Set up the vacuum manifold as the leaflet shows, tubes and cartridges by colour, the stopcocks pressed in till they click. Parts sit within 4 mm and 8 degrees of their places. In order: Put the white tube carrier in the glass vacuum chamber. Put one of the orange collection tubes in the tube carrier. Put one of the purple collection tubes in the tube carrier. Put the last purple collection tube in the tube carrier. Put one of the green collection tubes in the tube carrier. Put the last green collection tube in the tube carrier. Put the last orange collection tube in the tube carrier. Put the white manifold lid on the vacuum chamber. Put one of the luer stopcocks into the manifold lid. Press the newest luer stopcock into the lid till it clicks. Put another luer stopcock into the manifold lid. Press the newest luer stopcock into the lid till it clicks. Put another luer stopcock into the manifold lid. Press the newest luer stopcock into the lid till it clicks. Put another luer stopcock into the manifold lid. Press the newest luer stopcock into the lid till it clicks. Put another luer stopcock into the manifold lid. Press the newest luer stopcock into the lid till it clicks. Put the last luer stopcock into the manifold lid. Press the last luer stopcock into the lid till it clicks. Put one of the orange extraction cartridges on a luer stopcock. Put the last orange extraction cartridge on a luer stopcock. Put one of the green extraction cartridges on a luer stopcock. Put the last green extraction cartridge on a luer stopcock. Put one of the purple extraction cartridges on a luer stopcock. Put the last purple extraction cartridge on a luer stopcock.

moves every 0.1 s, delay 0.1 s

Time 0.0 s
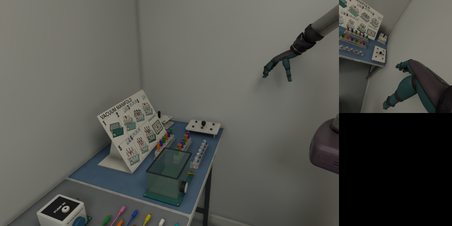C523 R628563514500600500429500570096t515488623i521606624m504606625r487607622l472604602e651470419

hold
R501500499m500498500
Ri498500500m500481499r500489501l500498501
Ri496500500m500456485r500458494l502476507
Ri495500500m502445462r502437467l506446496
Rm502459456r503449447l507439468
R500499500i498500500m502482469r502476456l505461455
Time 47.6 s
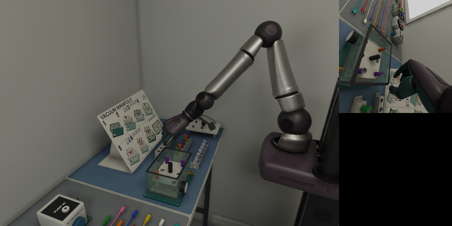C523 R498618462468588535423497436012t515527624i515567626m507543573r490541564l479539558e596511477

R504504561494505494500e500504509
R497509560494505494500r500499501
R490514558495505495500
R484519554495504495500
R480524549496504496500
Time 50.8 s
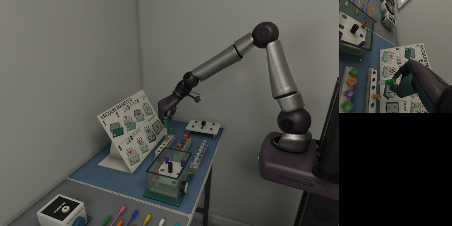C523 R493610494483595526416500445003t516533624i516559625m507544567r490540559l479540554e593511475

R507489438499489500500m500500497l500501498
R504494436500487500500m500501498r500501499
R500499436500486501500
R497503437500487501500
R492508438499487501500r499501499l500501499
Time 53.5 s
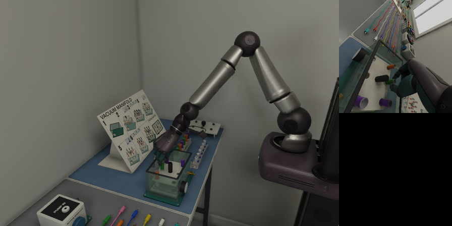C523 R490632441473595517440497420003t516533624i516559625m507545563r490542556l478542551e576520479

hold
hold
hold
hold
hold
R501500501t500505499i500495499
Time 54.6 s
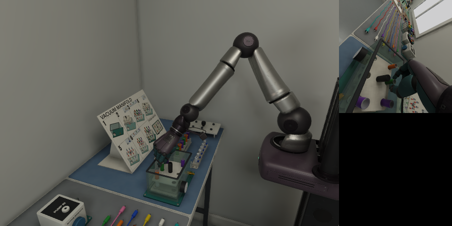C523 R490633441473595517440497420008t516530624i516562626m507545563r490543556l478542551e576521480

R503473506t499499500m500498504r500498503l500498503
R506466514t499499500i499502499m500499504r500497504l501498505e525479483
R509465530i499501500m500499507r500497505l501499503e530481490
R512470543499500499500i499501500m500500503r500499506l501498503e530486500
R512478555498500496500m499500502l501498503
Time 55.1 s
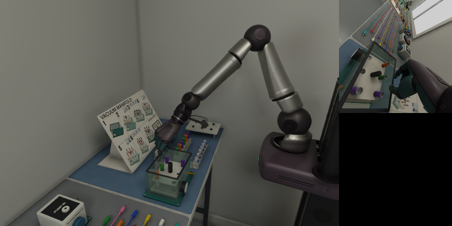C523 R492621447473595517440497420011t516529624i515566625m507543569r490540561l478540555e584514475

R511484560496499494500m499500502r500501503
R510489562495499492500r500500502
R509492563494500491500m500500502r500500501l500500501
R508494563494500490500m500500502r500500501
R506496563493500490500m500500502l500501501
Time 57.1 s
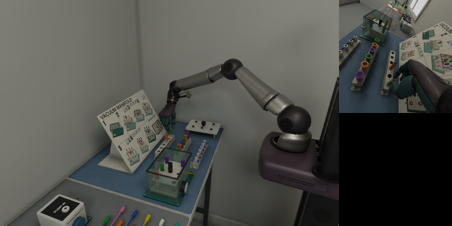C523 R499637528511599492440500420011t515528624i515566626m506544574r490540566l478539560e573551510

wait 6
R500499499
R500499498
hold
hold
hold
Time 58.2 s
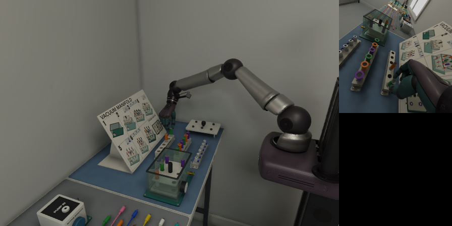C523 R499637527511599492440500420011t515528624i515566626m506544574r490540566l478539560e573551510

R501500500t499504501i500494500
hold
Rt500504500i501494500
R501500499t500506500i501494500
Ri501494500
R501498499t500504499i500496499m500500499
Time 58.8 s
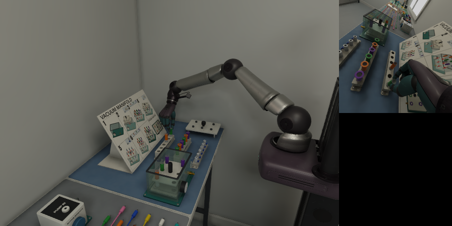C523 R499637527511599492440500420004t515533625i516560626m506544575r490540566l478539560e573551510

R501492499t501508497i501492497m500500497r500500498l501500498
R501483499t502512495i502488495r500500497
R501467499i502489496m500500497l501500497
R501455497t502513496i502488496m500500497r500500497
R500447487m500500497r500500497l501500497
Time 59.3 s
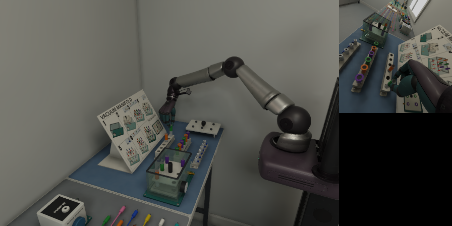C523 R499630527511599492440500420002t515534624i516558626m506544571r490540563l479539557e574549509

R499446475m500500497r500500497
R498451460
R498459450m500500497r500500497l500500498
R499468443e509464470
R500475439e510467469
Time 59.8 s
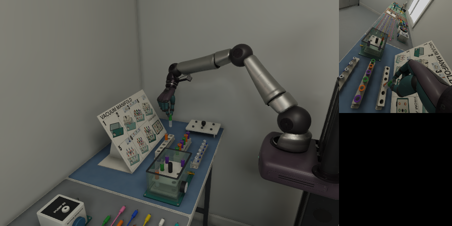C523 R498609513511599492440500420002t515534624i516559626m506544567r490540559l479539554e579534500

R502482437499500501500m500500497r500501498l500501498e510470470
R503488436
R505493435
R506497435m500501498r499501499l500501499
R507501435
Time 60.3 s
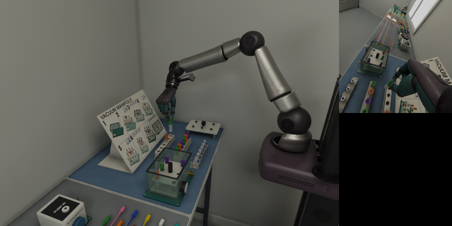C523 R499602485511599491440500420002t515534624i516559626m506544564r490540557l479540551e584520487

R508504435
R509508436r500502499l500501500
R510512436
R511517438
R512521440
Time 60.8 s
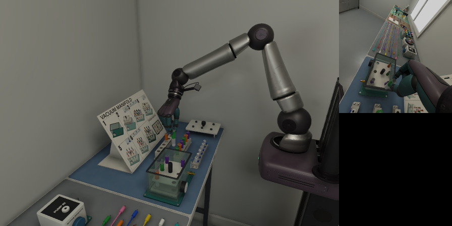C523 R502606456511599491440500420003t515534624i516559626m506545562r490543556l478542551e587513476

R512525447
R511527456
R508524470
R506520482
R504512493
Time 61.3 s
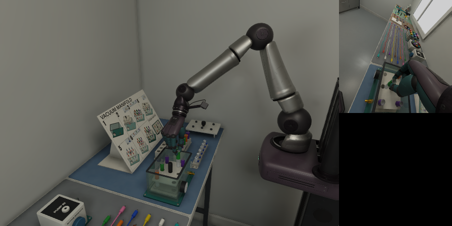C523 R506617436511599491440500420003t515534624i516559626m506545562r490543556l478542551e585513472

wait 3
R501499500
hold
hold
R501500502498500502500
R501502503496500502500
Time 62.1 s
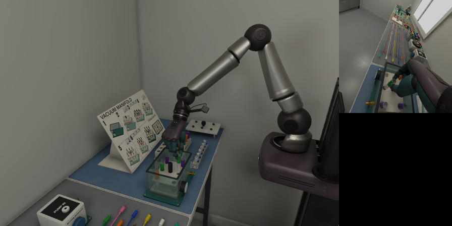C523 R506619434511599491440499420003t515534624i516559626m506545562r490543556l478542551e583514473

R502508503496500502500
R502514501
R501524500
R501530500
R501529500
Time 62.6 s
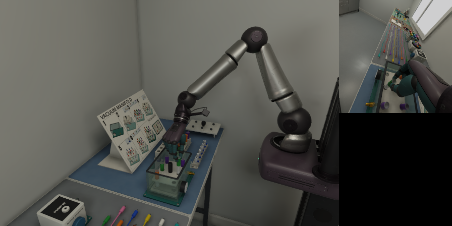C523 R506624435508599487440495420003t515534624i516559626m506545562r490543556l478542551e581517477

R501522500
R502512500
R502505500
hold
hold
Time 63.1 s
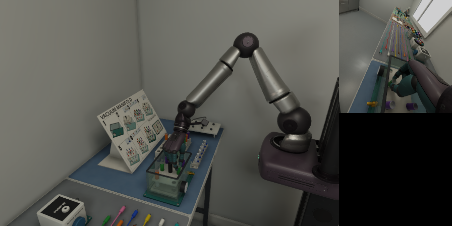C523 R506633435508599487440495420003t515534624i516559626m506545562r490543556l478542551e576522481

hold
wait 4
R501499501
hold
hold
R502500501t501506499i501493498
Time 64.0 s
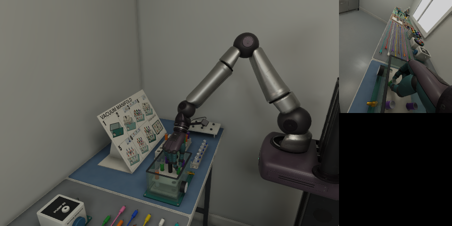C523 R506633435508599487440495420003t515534624i516559626m506545562r490543556l478542551e576522481

Rt500499500i500499500
Rt500498500i500502500
R501498500t500496500i499504500
R501492501t500495500i499507500m500500502r500499502l500499501
R501483503i499506500m500497504r500497503l501498505
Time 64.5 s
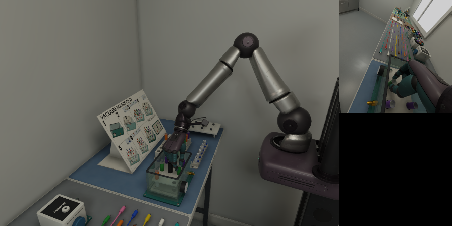C523 R506633435508599487440495420008t515530624i516562626m506545562r490543556l478542551e576522482

R500476514499502499500t501498500m500498508r500498506l500499503
R499473528497504497500i500501500m500499504r500499504l501499505e515489496
R497477546496507495500t500501500m500500503l501499504
R495482558494509494500m500500502r500500502
R494488565493510493500r500500502l500499502
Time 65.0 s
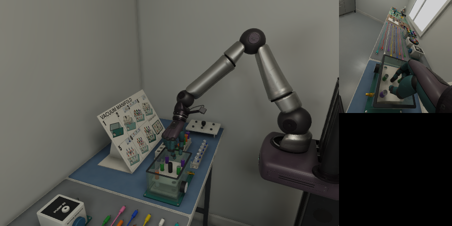C523 R505623446511598484435495424012t515528625i515567626m507543569r490540562l479539557e581518480

R493492567493511492500m500500502r500500502l500500502
R492496567493511492500m500500502r500500502
R491497567494511492500m500500502r500500502
R490499567494511493500m500500502r500500502
R489500567494511493500m500500502
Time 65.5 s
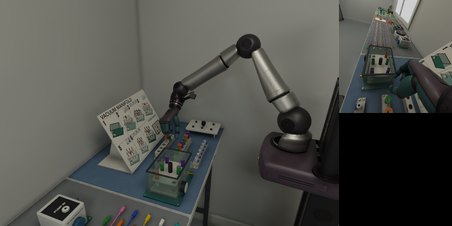C523 R502620475519594471423496436011t515528625i515567626m507543572r490540565l479539560e581523490

R488503566493510493500m499501502
R487505565493510493500
R485511562494509493500
R485518556495508494500
R488529541
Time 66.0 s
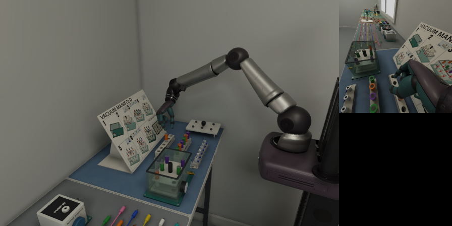C523 R495623504523588458414499449012t515528625i515567626m506543574r490540566l479539560e575538501

R493536525499503499500
R497533511
R499525503
R500514500
hold
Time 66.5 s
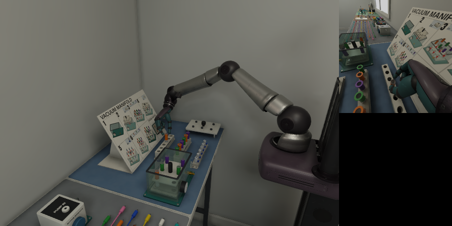C523 R493636513524586455412500453012t515528625i515567626m506543574r490540566l479539560e570553508

hold
hold
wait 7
R501500499t500505500i500493500
R501501499
Rt500505500i501492500
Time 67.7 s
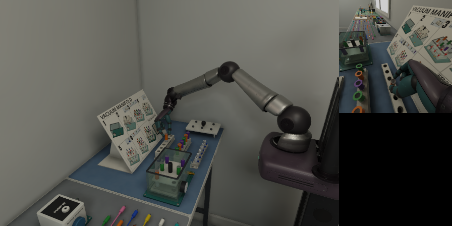C523 R492637512523587456412499453008t515530625i515563626m506544574r490540566l479539560e569554508

Rt500505500i501492500
R500500499t500503499i501495498
R501499499t501508497i501491496m500500498r500500498l500500498
R501493499t501512496i502488495m501500497r500500497
R501483499t501513496i502489496l501500497
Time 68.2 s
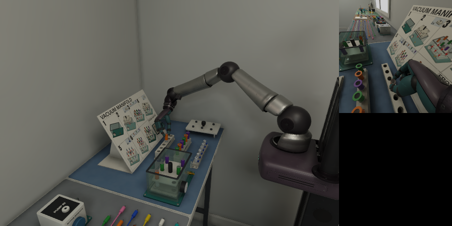C523 R492637512523587456412500453003t515532624i516558625m506544573r490540565l478539559e569554508

R501467499m500500497r500500497
R501456498m500500497r500500497l501501498
R502447490m500500497l501500498
R503446480m500500497r500500497l500500498
R505452465e511460476
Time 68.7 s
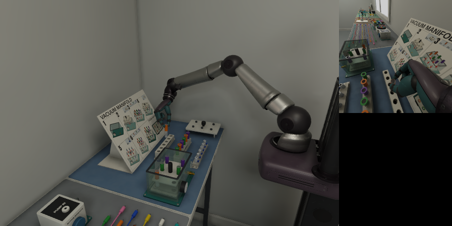C523 R492621511523587456412499453003t515533624i516558625m507544569r490540561l479540555e572547506

R506462453m500500497r500501497l500500498
R506473443
R507481439500499500500m500500497l500501498
R507487437
R508492437m500501497r499501499
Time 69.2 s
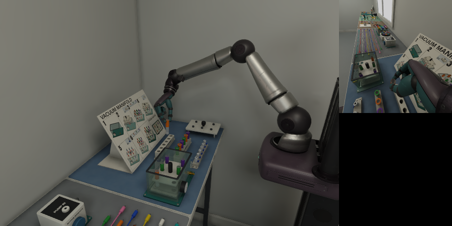C523 R495607488523587456412499452003t515533624i516558625m507544565r490541558l479540552e578529494

R508495437
R508497436500500501500t501512496l500501499
R507500436r500501499
R507502436
R507505437499499501500
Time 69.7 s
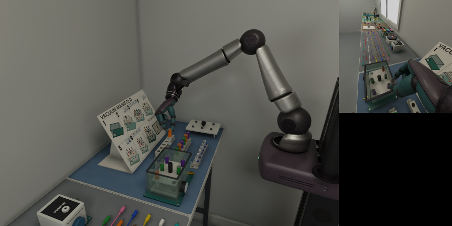C523 R497605460523587456412499452003t515533624i516558626m507545563r490542556l478542551e583519483

R508507437
R508511438
R507514440
R506520447
R506524457
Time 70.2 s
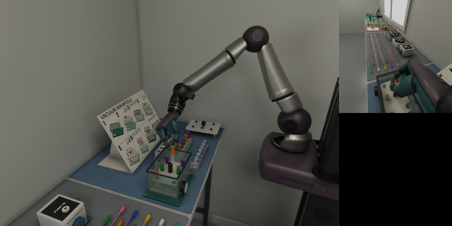C523 R500610432523587456413498451003t515533624i516558626m507545563r490542556l478542551e582515475

R504524472
R503521486
R502513495
hold
hold
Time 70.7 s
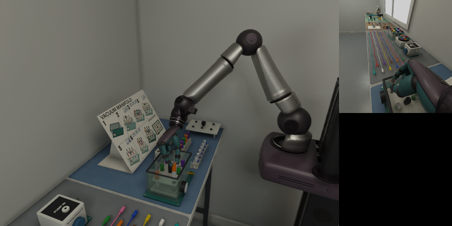C523 R501619422523587456413498451003t515533624i516558626m507545563r490542556l478542551e577518476

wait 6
R502499502
hold
hold
Rt502512497r500501500
R501499500
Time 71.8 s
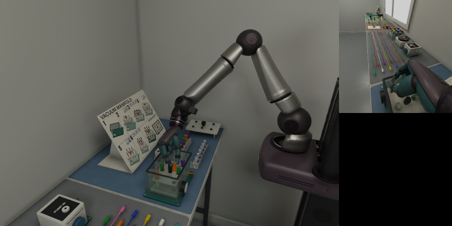C523 R501619423523587456413498451003t515533624i516558626m507545563r490542556l478542551e577518476

hold
hold
R500500500501500500500
R500501500502500499500
R500507500502500499500
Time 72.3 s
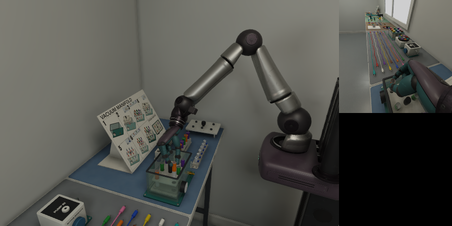C523 R501619423523587456413498451003t516533624i516558626m507545563r490543556l478542551e577518476

R501514500
R501525501501500500500
R502531501e482516509
R501529501
R502522500
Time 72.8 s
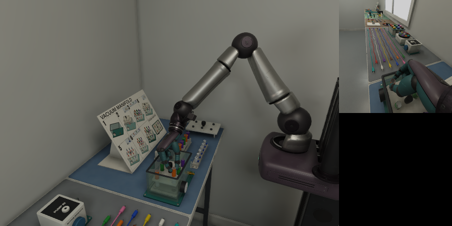C523 R501627423524588458413500451003t516533624i516558626m507545563r490543556l478542551e572522477

R502512500
R502505500
hold
hold
hold
hold
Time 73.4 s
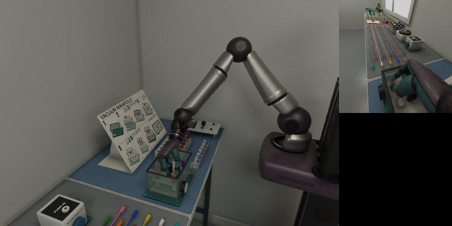C523 R501633422524588458413500451003t516533624i516558626m507545563r490543556l478542551e569525479

hold
Rt500506498i501495498
R501500500t500501500i500499500
Rt500498500i500502500
R501499501t500496500i499504500
R501492501t500494500i499507500m500500502r500499502l500499501
R502483503t499495500i499506500m500497504r500498504l500499504
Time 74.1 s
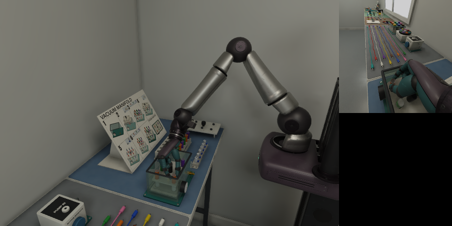C523 R501633422524588458413500451008t516530624i516562626m507545563r490543556l478542551e569526479

R503473510501501500500t499498500i499503500m500500505r500499503l500499503
R504467521502504500500m500498505r500499506l501499505
R508469536503507500500m500500507l501499504
R512476549505511500500r500499505l501499504
R516485558506513500500m500501504r500500502
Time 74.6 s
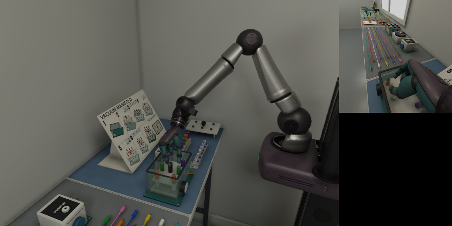C523 R502622431521589459410501456012t515527625i515566626m507543571r490541564l479539558e577518476

R518491561507515500500r500500502
R519496561508515499500m499500501r500500501l500500501
R520499561508515499500
R521500560508515500500
R523502560508515500500
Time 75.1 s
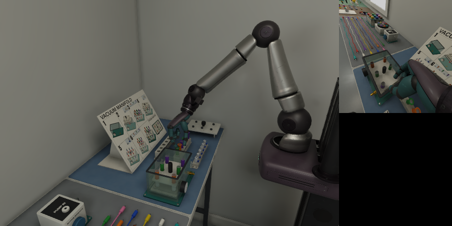C523 R509619458513593466403506478012t515527625i515566626m506543574r490540566l479539560e591511474

R523502560508515500500t500501500
R524504560508515499500
R524504559508515500500
R524505558507514500500
R525505558508514500500
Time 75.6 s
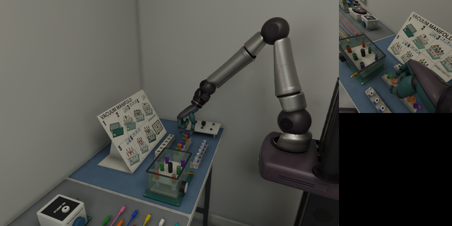C523 R519621485506597474400507502011t515528624i515566626m506543574r490540566l479539560e599508473

R525506558508514499500e505500503
R525506558508515499500e504501504
R525506558508515500500e504502507
R526507558508515500500
R527508557508515500500
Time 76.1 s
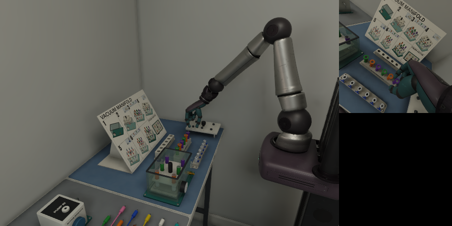C523 R529624512502599485403506525011t515528624i515566626m506543574r490540566l479539560e602508476

R527508556507514500500
R527508556507514500500
R527509557508514500500
R527510555507513500500
R525510552506510500500
